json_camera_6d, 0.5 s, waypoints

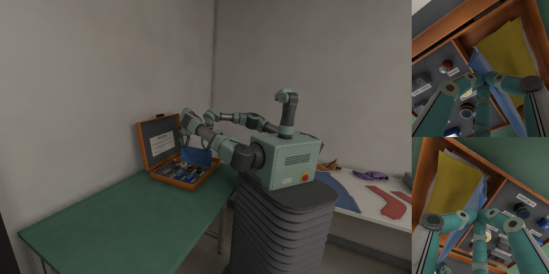R 6 83 1317, -10 94 31, -44 24 -87, 0, tips 0 -14 145, 6 0 147, -4 1 147. L -156 63 1394, -12 93 34, 44 -26 86, 2, tips 0 16 144, 4 1 147, -6 1 147. Base. Camera 622, 4 -96 -28
{"right": {"position": [0.006, 0.083, 1.317], "rotation": [0.895, 0.220, -0.388, -0.436, 0.244, -0.867], "gripper": 0.000, "thumb": [0.000, -0.014, 0.145], "index": [0.006, 0.000, 0.147], "middle": [-0.004, 0.001, 0.147]}, "left": {"position": [-0.156, 0.063, 1.394], "rotation": [-0.891, -0.251, 0.379, 0.438, -0.256, 0.861], "gripper": 0.002, "thumb": [0.000, 0.016, 0.144], "index": [0.004, 0.001, 0.147], "middle": [-0.006, 0.001, 0.147]}, "base": [0.000, 0.000, 0.000]}

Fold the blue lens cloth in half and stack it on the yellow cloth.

{"right": {"position": [0.009, 0.087, 1.324], "rotation": [0.902, 0.214, -0.376, -0.422, 0.246, -0.872], "gripper": 0.010, "thumb": [0.000, -0.003, 0.140], "index": [-0.015, -0.009, 0.132], "middle": [0.016, -0.009, 0.132]}, "left": {"position": [-0.155, 0.066, 1.397], "rotation": [-0.896, -0.251, 0.365, 0.426, -0.261, 0.866], "gripper": 0.014, "thumb": [0.000, 0.007, 0.139], "index": [-0.017, 0.010, 0.131], "middle": [0.016, 0.010, 0.132]}, "base": [0.000, 0.000, 0.000]}
